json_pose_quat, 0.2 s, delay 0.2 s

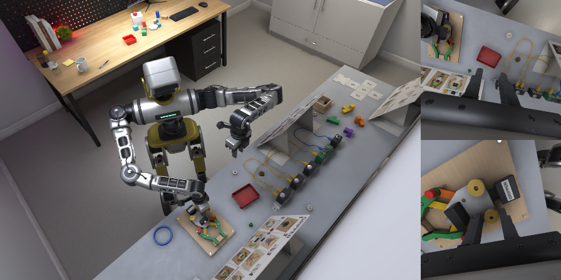R 452 57 52, 0 0 -100, -95 -32 0, 32. L 370 260 347, 0 0 -100, -54 84 0, 31. Base. Camera 1029 25 1303, -62 11 -78, 24 97 -5
{"right": {"position": [0.452, 0.057, 0.052], "rotation": [0.001, -0.811, 0.585, -0.001], "gripper": 0.032}, "left": {"position": [0.370, 0.260, 0.347], "rotation": [0.002, 0.281, -0.960, 0.000], "gripper": 0.031}, "base": [0.000, 0.000, 0.000]}

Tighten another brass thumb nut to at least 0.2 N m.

{"right": {"position": [0.452, 0.054, 0.073], "rotation": [0.001, -0.820, 0.572, -0.001], "gripper": 0.036}}
